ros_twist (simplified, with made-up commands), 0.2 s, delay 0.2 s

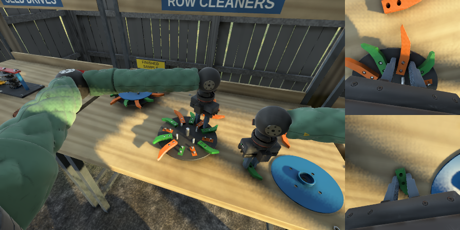R 548 -136 14, 0 0 -100, 37 -93 0, 19. L 677 68 49, 0 0 -100, -49 -87 0, 32. Base. Camera 145 26 515, 74 25 -63, 31 -95 0

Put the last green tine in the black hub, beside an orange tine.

right_twist: {linear: {x: -0.017, y: 0.088, z: 0.120}, angular: {x: 0.00, y: 0.00, z: -0.21}}
right_gripper: {position: 0.000}
left_twist: {linear: {x: 0.120, y: -0.019, z: 0.064}, angular: {x: 0.01, y: -0.02, z: 0.36}}
left_gripper: {position: 0.032}
cmd_vel: {linear: {x: 0.000, y: 0.000}, angular: {z: 0.00}}
